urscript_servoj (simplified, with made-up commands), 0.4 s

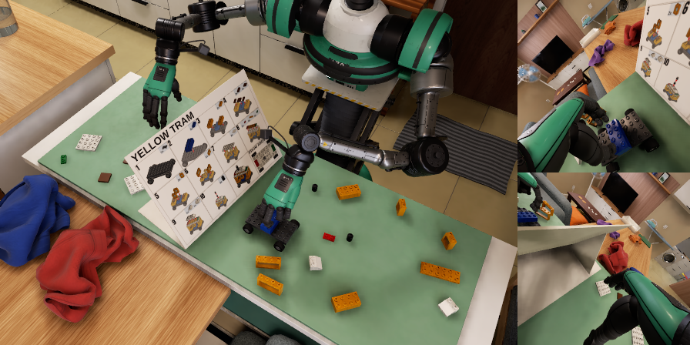R joints 30 68 -2 116 70 -81 12, 496 -342 185, 0 0 -100, 97 24 0, 96, tips 15 -12 123, 21 106 124, 4 106 125, -13 107 122, -28 104 102. L joints 63 25 -54 99 27 -87 51, 584 54 97, 3 0 -100, -100 2 -3, 39, tips 16 -20 125, 24 -73 125, 6 -75 126, -10 -40 67, -21 -39 59. Torso joints 218. Base. Camera 1113 334 1017, -53 -33 -78, -53 85 0
right: servoj([0.5186, 1.1810, -0.0343, 2.0175, 1.2217, -1.4076, 0.2135])
right: rq_move(0)
right: set_thumb([0.015, -0.012, 0.123])
right: set_index([0.021, 0.106, 0.124])
right: set_middle([0.004, 0.106, 0.125])
right: set_ring([-0.013, 0.107, 0.122])
right: set_little([-0.028, 0.104, 0.102])
left: servoj([1.1019, 0.4376, -0.9471, 1.7321, 0.4798, -1.5263, 0.8985])
left: rq_move(151)
left: set_thumb([0.016, -0.020, 0.125])
left: set_index([0.024, -0.073, 0.125])
left: set_middle([0.006, -0.075, 0.126])
left: set_ring([-0.010, -0.040, 0.067])
left: set_little([-0.021, -0.039, 0.059])
set_torso([0.218])
set_base([0.000, 0.000, 0.0000])

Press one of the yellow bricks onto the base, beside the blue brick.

right: servoj([0.5172, 1.1809, -0.0341, 2.0176, 1.2213, -1.4067, 0.2135])
left: servoj([1.1069, 0.5887, -0.8785, 1.7057, 0.6486, -1.3940, 0.5829])
left: rq_move(67)
left: set_thumb([0.015, -0.002, 0.125])
left: set_index([0.024, -0.092, 0.126])
left: set_middle([0.006, -0.092, 0.126])
left: set_ring([-0.010, -0.039, 0.066])
set_base([0.000, 0.000, 0.0001])
